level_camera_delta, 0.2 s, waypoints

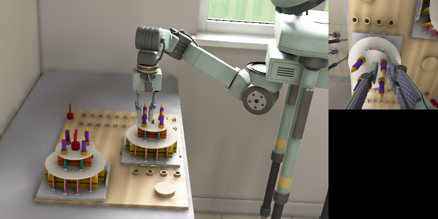R -15 612 1244, 1 100 0, -100 1 -10, 22. Camera 1570, 3 43 90, 100 -7 0

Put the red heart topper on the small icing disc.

R484431512499499501500
